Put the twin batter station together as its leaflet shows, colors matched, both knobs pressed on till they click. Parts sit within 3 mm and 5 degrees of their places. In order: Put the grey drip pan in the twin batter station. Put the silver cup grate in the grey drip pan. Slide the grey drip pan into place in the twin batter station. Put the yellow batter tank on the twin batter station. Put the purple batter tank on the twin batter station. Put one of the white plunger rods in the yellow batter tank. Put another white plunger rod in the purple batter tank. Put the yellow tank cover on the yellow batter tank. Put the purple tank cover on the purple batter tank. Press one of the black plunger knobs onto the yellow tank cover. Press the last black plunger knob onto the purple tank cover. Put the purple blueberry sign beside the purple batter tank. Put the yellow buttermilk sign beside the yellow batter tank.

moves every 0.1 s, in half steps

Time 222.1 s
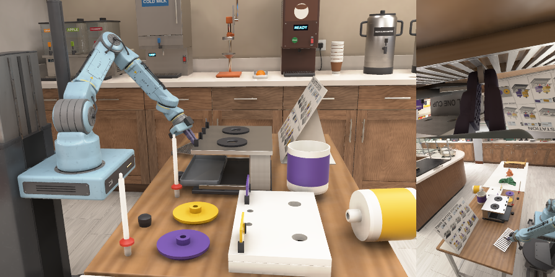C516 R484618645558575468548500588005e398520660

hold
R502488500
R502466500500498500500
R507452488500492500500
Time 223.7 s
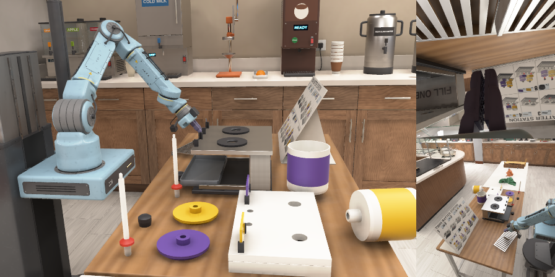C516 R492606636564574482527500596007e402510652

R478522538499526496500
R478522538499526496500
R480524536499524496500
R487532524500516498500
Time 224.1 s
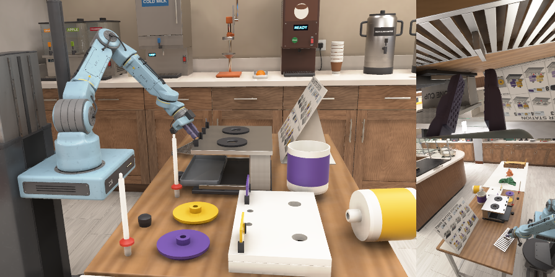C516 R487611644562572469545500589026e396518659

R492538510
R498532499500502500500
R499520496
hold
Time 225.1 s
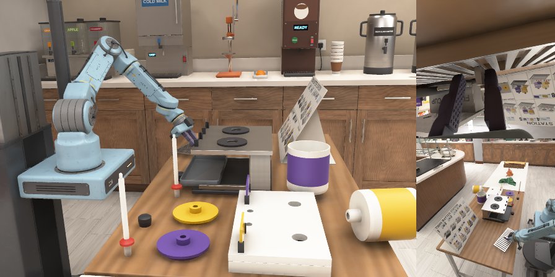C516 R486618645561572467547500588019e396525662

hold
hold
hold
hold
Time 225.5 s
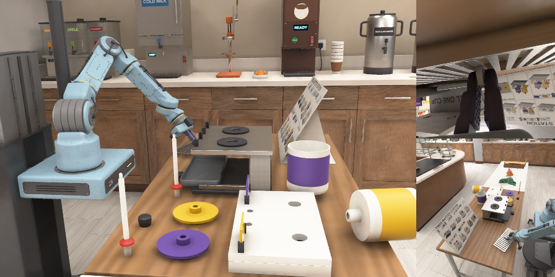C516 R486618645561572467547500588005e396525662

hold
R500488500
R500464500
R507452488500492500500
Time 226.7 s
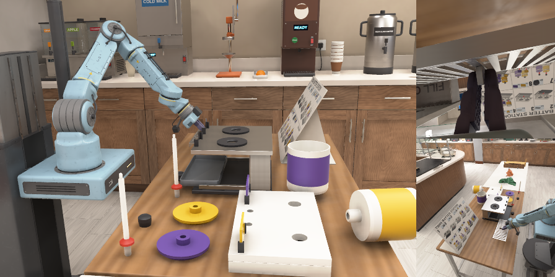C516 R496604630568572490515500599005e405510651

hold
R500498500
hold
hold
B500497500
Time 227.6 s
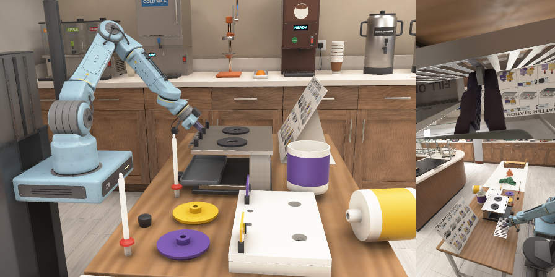C516 R496603621569572490514500599005e404510643

B500447501
B500442501
B500438500
B500437500
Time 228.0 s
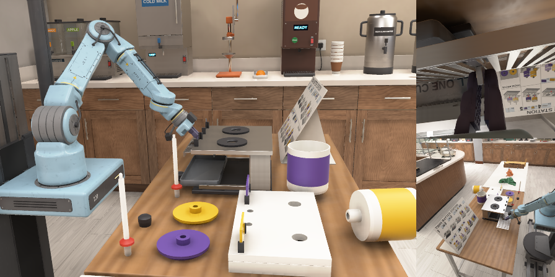C516 R492603597569572491514500599005e400510618

B500439500
B500443501
B500449501
B500457501
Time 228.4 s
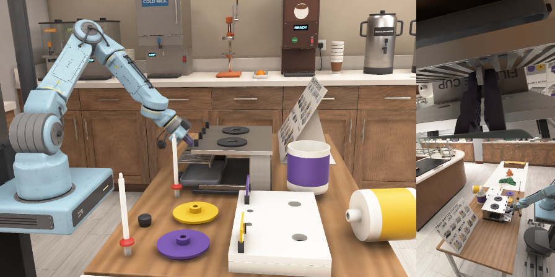C516 R488603572569572491514500599005e396510593

B500466500
B500477500
B500489500
hold
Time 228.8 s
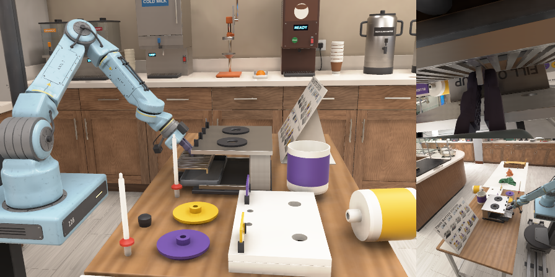C516 R487603561569572491513500599005e395510582

hold
hold
hold
R516504496
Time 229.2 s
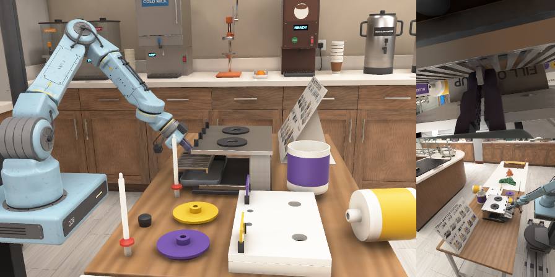C516 R487603562569572491514500599005e395510583

R530510495
R528510495
R516506498
R508500498
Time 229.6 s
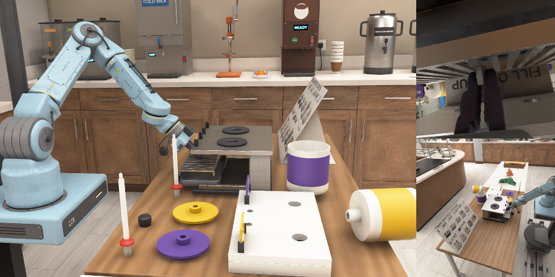C516 R492605561569572491514500599005e400512583

hold
hold
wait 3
R500500502
hold
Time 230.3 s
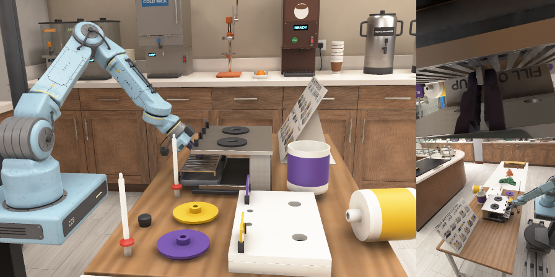C516 R492605560569572491514500599005e401512583

hold
R498498500
hold
hold
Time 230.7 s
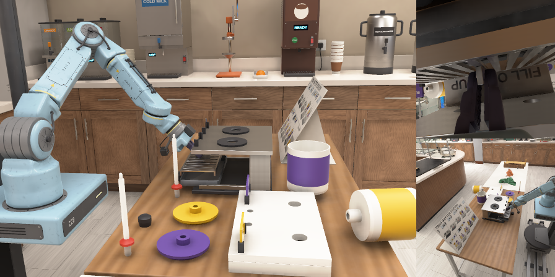C516 R492605561569572491514500599005e401512583

R505508497500502500500
R511516493
R507520496
R501522498
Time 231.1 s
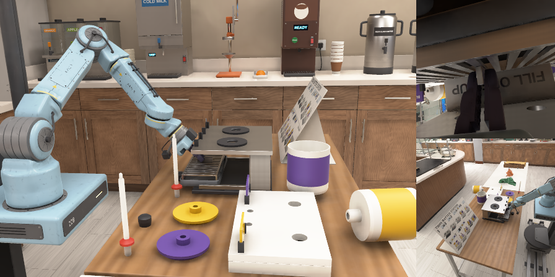C516 R494609560569572490514500599005e403515584

R500520500
R500518500
hold
R500502498
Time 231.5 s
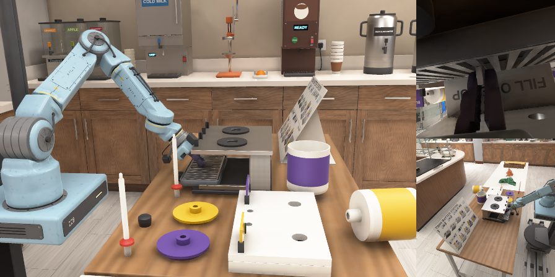C516 R494612560569572490514500599005e404518586

R500500498
hold
R500500500498500500520
hold
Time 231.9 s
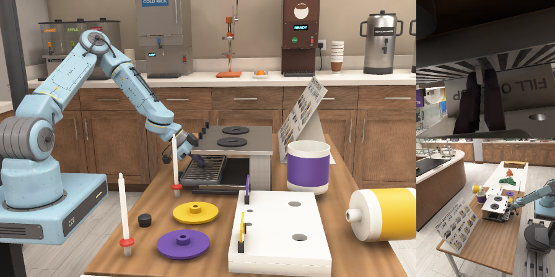C516 R494612560569572490514501599009e404519586

hold
hold
hold
R499500502
R497498505
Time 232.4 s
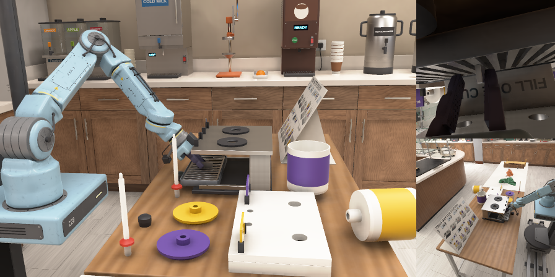C516 R494612560569572490514501599026e404518586

R481484509
R463472509
R448484506498500500500
R442506506494500501500
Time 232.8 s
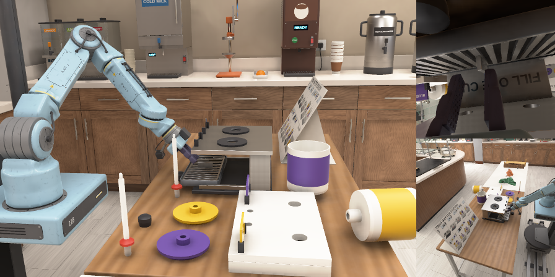C516 R487608561568572489514501599026e396515586

R448518506492500500500
R458518504492500500500
R471516501494500501500
R484510500
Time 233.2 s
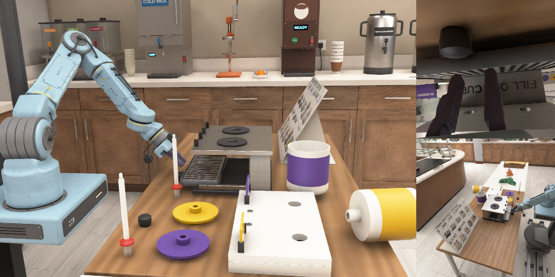C516 R477612562568572486514506599026e387519590

R492506500498500500500
hold
R500500500
hold
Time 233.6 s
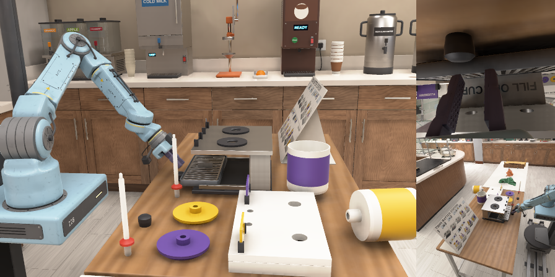C516 R476613562568572485514507599026e386520591

R500500500500500500474
hold
hold
hold
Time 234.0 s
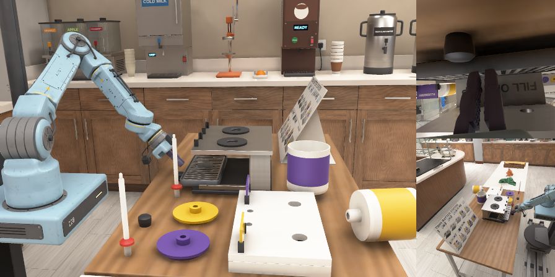C516 R476613562568572485514507599000e386520591

hold
hold
R502502500
R506512499e506516509
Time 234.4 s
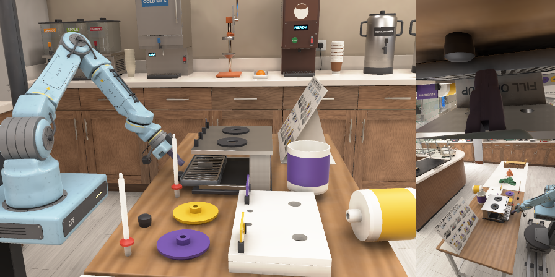C516 R476613562568572485514507599000e386520591

R512522497e513526513
R518518498504498499500e522518507
R522508497508500498500e527506500
R522502497512500499500e528498495
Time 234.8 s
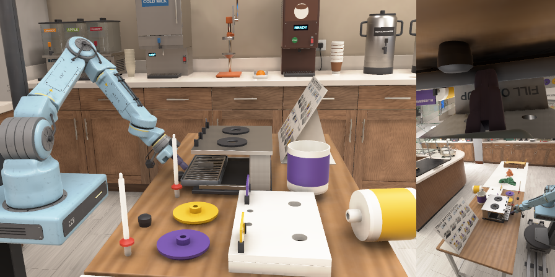C516 R480616562569572487514504599000e391523592

R522500499514500499500e531496493
R520500497516500498500
R520500497516500498500
R520500497516500496500
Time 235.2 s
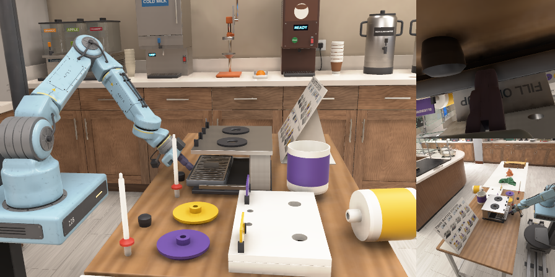C516 R484616561569572495514493599000e397522590

R522500499517500496500
R522500499517500496500
R522498497515500494500
R520498497515500492500
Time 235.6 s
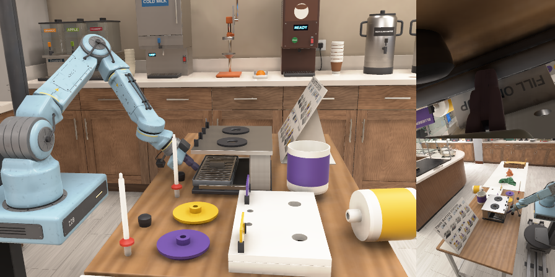C516 R489616561572570504513480597000e404522588

R520500497515502492500
R520500499515502494500
R520500499515500494500e526510496
R520500497515500494500
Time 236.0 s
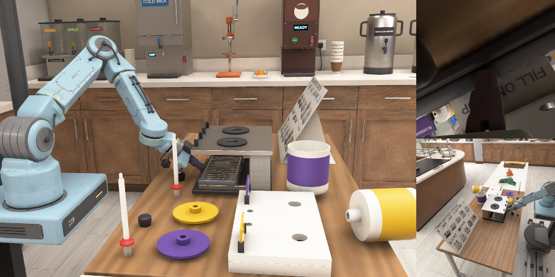C516 R493616561575565511513469594000e409524588

R520500497515502492500
R522500497515502492500
R522500497513502495500
R520500497507502496500
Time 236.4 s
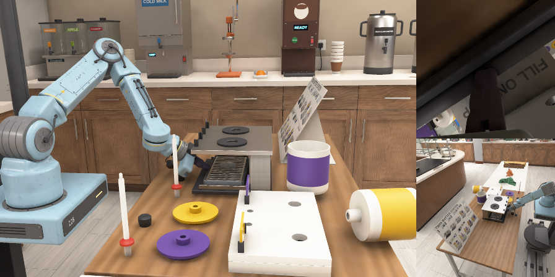C516 R498616560578560517513458590000e415525586

R518500498503502497500
R514500499501500498500
R512500497501500498500
R506500499
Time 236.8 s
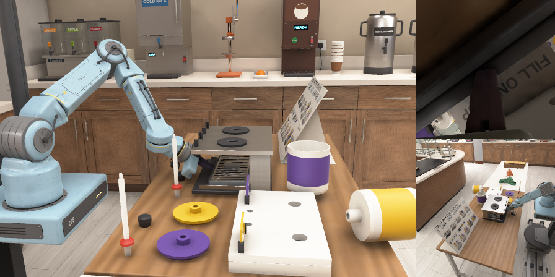C516 R501616559580558517512456589000e418526585

hold
hold
R478496501491498506500e473494508
R453492503480496511500e449478510
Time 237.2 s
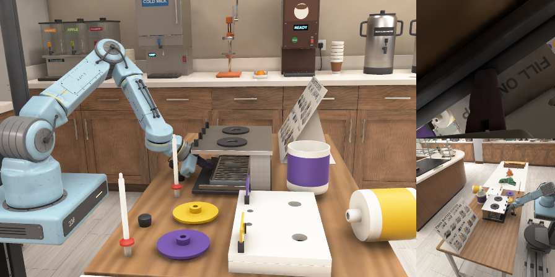C516 R498616559578561515513461591000e416526586

R444482505472498513500e432466508
R450476506466498512500
R452470507464498513500
R456466506466502514500
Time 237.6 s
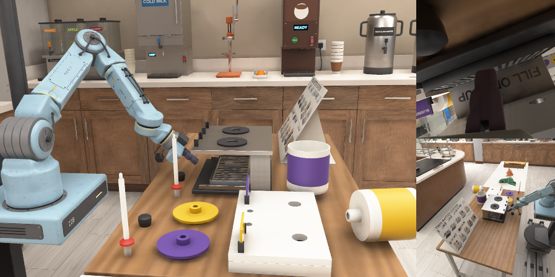C516 R488611561572569503513482597000e400518587

R468450504479512515500
R478430503494522516500
R489422498504528517500
R495420497510532516500
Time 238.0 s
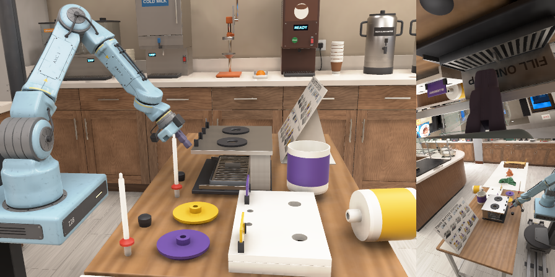C516 R483595561561578487531491595000e394499572

R500420498512534516500
R500418498512534516500
R503424495513534513500
R506432490515534513500
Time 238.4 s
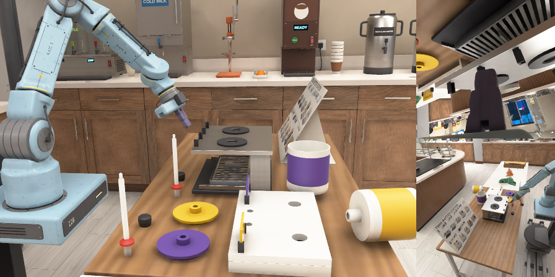C516 R482578560549585481555487582000e396485553

R514442480517534510500
R524450472516532508500
R531460466518532506500
R537470458520532506500
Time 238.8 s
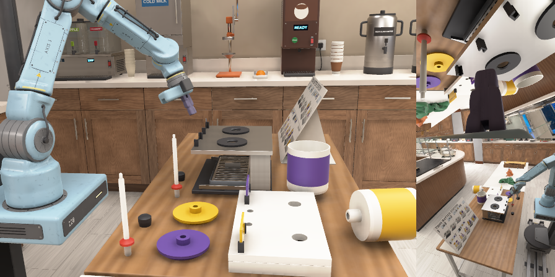C516 R488568553539590482574481564000e399481544

R543482448519532504500
R550492441519532502500
R555496437520532499500
R558498435520532497500
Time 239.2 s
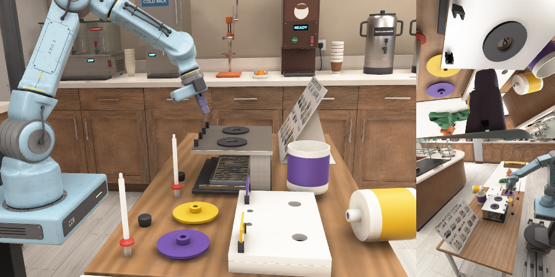C516 R499566540534593487587474541000e408482539

R556500433520532497500
R556500433520532497500
R558500433520532497500
R558502435520530497500
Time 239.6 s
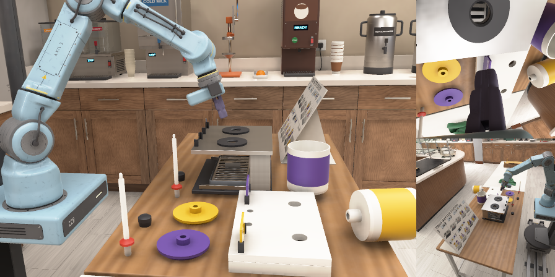C516 R511566526533594493594468514000e418484534

R558500435522532497500
R556500433522532499500
R556500433520532499500
R558500435520530497500
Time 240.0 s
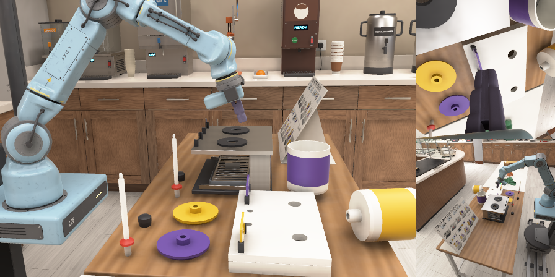C516 R524566511533594500593467486000e430489528

R558500435520532497500
R558500433520532497500
R558504435519532495500
R556508435519532495500
